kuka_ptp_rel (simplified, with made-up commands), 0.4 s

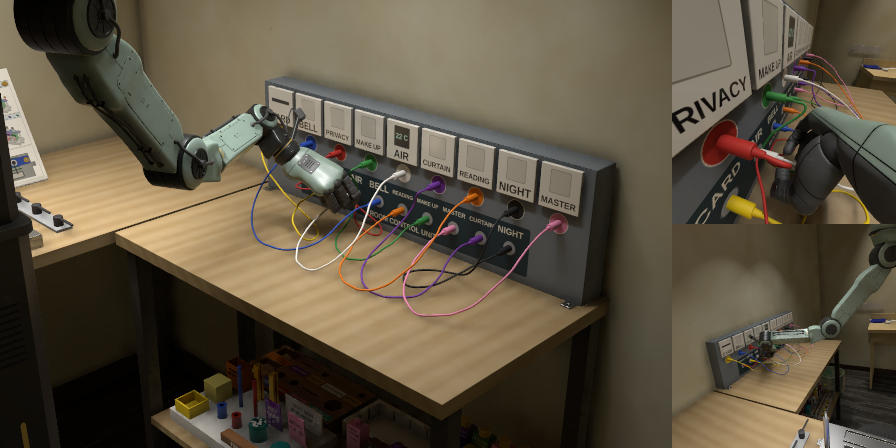R joints -28 35 57 -47 -84 128, 758 169 854, 52 3 -85, 6 -100 0, 8, tips 22 37 129, 24 76 131, 8 53 88, -13 49 80. Torso joints 666. Camera -502 -1263 1620, 60 70 -39, 76 -66 0

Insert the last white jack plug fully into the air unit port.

PTP_REL {A1 0.42, A2 1.72, A3 -3.50, A4 -0.57, A5 2.53, A6 2.08}
GRIP(7.7)
